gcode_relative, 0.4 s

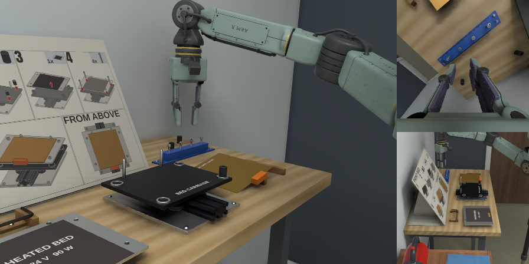R 778 247 85, -1 0 -100, 0 100 0, 30. Base. Camera -158 447 259, 95 -24 -21, -23 -97 5

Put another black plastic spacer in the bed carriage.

G91 G1 X69.0 Y0.6 Z-13.4 A-0.1 B-0.2 C0.0 S30.0
